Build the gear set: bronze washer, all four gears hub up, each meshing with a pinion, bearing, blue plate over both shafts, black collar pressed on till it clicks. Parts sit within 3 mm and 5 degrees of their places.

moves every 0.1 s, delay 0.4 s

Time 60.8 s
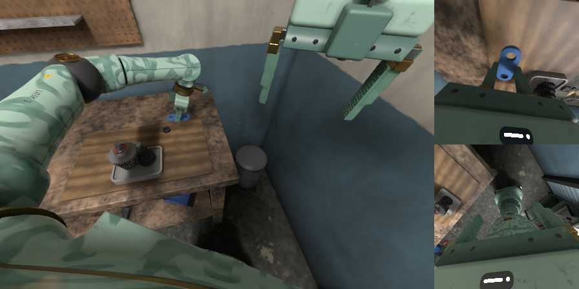C552 R534540299500600500595500469110e598499268 L459615376467594499508501400035e426544327

L473478459499496501500
L473480459499496501500
L472484458498496501500
L473489459499497500500
L476495464499498500500
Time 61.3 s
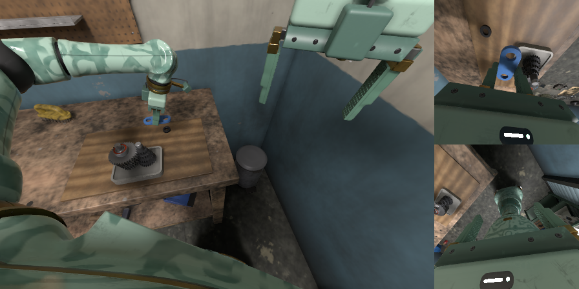C552 R534540299500600500595500469110e598499268 L445599354467594496515501401035e404534318

L483503474
L491508485499499501500
L496508494
L499505498
L500503499
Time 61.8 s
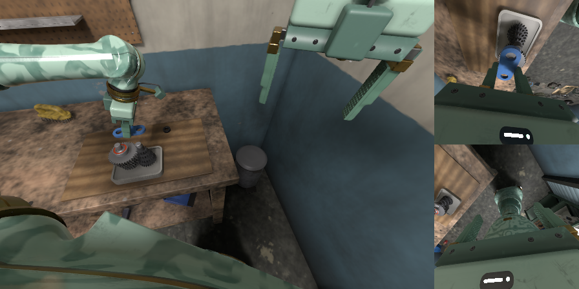C552 R534540299500600500595500469110e598499268 L431592333467594494520501402035e386532303

hold
hold
hold
hold
L500502500
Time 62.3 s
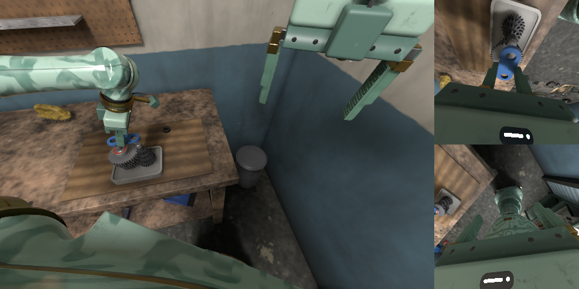C552 R534540299500600500595500469110e598499268 L428596329466594493521500402035e383534300

L500505500
L500506500
L501506500
L501507499
L500507499
L500508500
L500510500
